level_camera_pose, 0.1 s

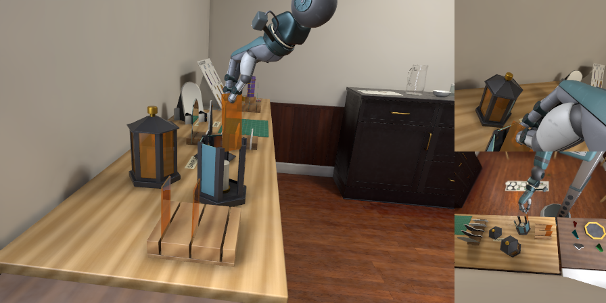R 14 108 675, -32 95 -3, -46 -12 88, 0, tips 16 40 123, 21 51 125, 4 51 125. Base. Camera 1123, 2 33 94, 100 -5 0
R503527419468595497454488588000t500500500i500500500m500500500 B500500500

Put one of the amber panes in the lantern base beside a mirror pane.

R504528419467594497455487588000t506540474i496468480m501484490
